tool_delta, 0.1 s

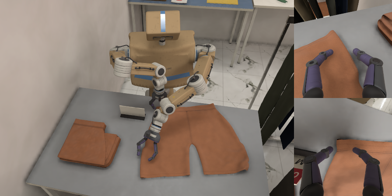R 34 1143 950, 0 100 0, 100 0 2, 52, tips 0 -35 146, 0 34 147. L -60 1145 606, -40 58 -71, -87 0 49, 52, tips 0 35 146, 0 -34 146. Base. Camera 1177, -3 74 67, 100 4 0

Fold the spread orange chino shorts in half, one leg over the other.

R500500512500500500501t500500500i500500500 L490500509500500500501t500500500i500500500 B500500500
